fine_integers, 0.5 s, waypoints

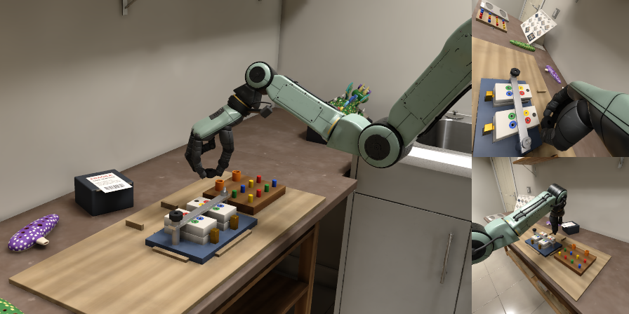R 647 261 942, 1 1 -100, 46 89 1, 22, tips 19 34 148, 31 76 150, 8 74 149, -13 51 67. Base. Camera -459 1140 1477, 71 -62 -33, -64 -76 5
64653,26070,94177,7433,30424,121,2188,1946,3389,14838,3121,7559,14987,751,7414,14933,-1337,5082,6733,0,0,0

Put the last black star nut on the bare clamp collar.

61774,23591,92415,5678,30945,-42,700,2033,4818,14497,2992,6878,14808,747,6880,14726,-1335,5086,6726,-2,0,1
